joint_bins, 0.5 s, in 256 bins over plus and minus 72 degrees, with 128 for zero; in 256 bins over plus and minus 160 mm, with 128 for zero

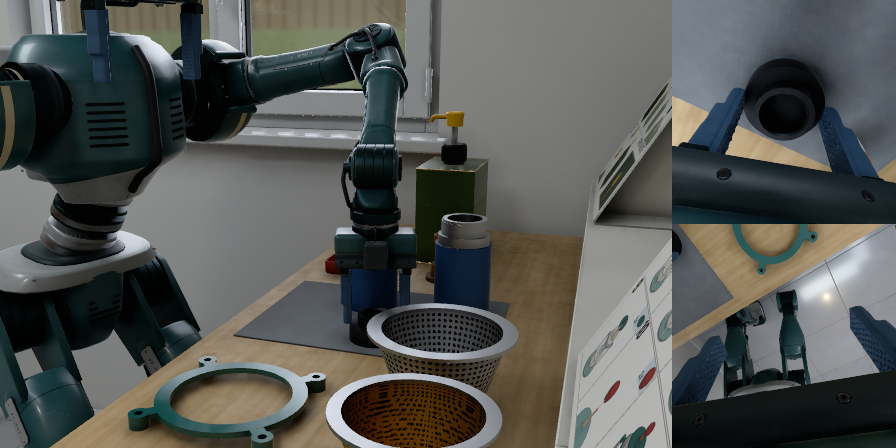R joints 146 40 -113 101 -47 98 -125, 377 -177 378, 0 0 -100, 0 -100 0, 110. L joints 104 19 -127 88 -73 60 5, 492 99 36, 0 0 -100, 82 58 1, 67. Torso joints 335. Base. Camera 1041 -704 399, -59 77 -23, 79 61 -1

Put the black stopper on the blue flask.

128 128 128 128 128 128 128 255 128 128 128 128 128 128 129 92 128 128 128 128
